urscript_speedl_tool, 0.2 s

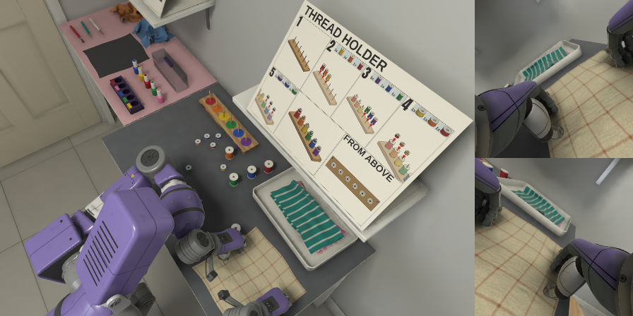R 91 1065 217, 2 100 1, 83 -2 56, 34, tips 15 22 125, 21 71 125, 4 71 125, -13 69 122. L -14 1066 371, 2 100 1, -83 2 -56, 30, tips 15 -24 124, 21 -69 125, 4 -70 125, -13 -68 122. Base. Camera 1081, 0 83 56, 100 0 0

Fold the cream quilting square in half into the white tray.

speedl(in_tool([0.002, 0.013, -0.001, 0.00, 0.00, 0.00]), a=5) # right
rq_move(193) # right
set_thumb([0.006, 0.041, -0.009]) # right
set_index([0.000, -0.021, -0.005]) # right
set_middle([0.000, -0.009, -0.005]) # right
set_ring([0.000, -0.021, 0.000]) # right
speedl(in_tool([0.002, -0.008, -0.004, 0.00, 0.00, 0.00]), a=5) # left
rq_move(222) # left
set_thumb([0.000, -0.016, -0.005]) # left
set_index([0.000, 0.015, -0.006]) # left
set_middle([0.000, 0.013, 0.000]) # left
set_ring([0.000, 0.006, 0.000]) # left
set_base([0.000, 0.000, 0.00])
